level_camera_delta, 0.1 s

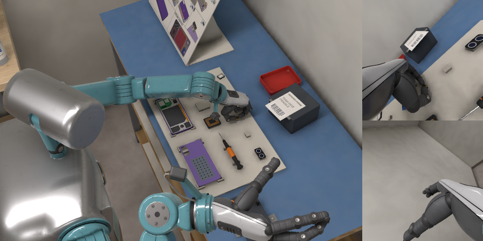R 120 705 415, 85 -15 51, 52 4 -85, 96, tips 15 -12 123, 21 106 124, 4 106 125. L 68 1290 1041, 0 100 0, -93 0 -38, 1, tips 17 -34 107, 19 -56 108, 7 -43 69. Base. Camera 1305, -7 78 63, 100 9 0

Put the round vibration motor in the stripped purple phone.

R500500500 L482490499500500500499t500498499i500502499m500500500
